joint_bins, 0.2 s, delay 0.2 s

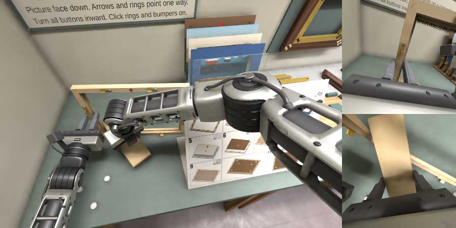R joints 76 -18 -111 65 -107 61 45, 386 187 38, 18 15 -97, 73 -69 3, 71. L joints -27 4 9 115 -3 1 11, 427 306 123, 99 11 1, 11 -99 0, 21. Torso joints 484. Base. Head 5 50. Camera 116 7 533, 64 6 -77, 9 -100 0

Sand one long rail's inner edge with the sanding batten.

130 135 126 144 123 129 139 142 128 128 128 128 128 128 128 0 128 128 128 128 128 128
